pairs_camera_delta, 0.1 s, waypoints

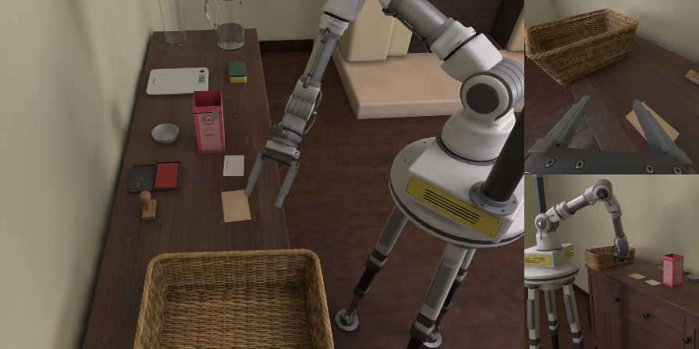R 3 55 1075, -38 92 -8, -83 -30 48, 80. Camera 1686, 0 -72 -70

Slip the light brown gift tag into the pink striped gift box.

position x=-22 y=-5 z=+22 rotation rx=+5.8 ry=+3.2 rz=+0.1
